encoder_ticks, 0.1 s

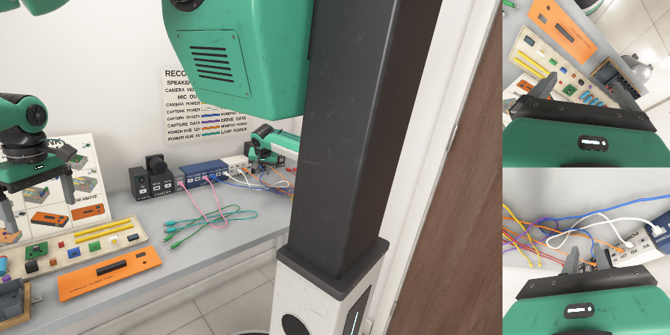R joints -16 9 3 107 -14 -74 56, 416 -404 87, 30 -40 -87, 80 60 0, 30. L joints 19 68 -52 125 54 -78 77, 368 342 212, 0 0 -100, -41 91 0, 110. Torso joints 840. Base. Camera -291 397 548, 64 -66 -39, -70 -71 5
1869,2154,2087,3271,1886,1203,2686,30,2259,2825,1452,3472,2657,1161,2918,110,840,0,0,2048

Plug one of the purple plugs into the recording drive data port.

1850,2141,2142,3275,1874,1180,2736,30,2259,2824,1452,3472,2657,1161,2918,110,841,0,0,2048
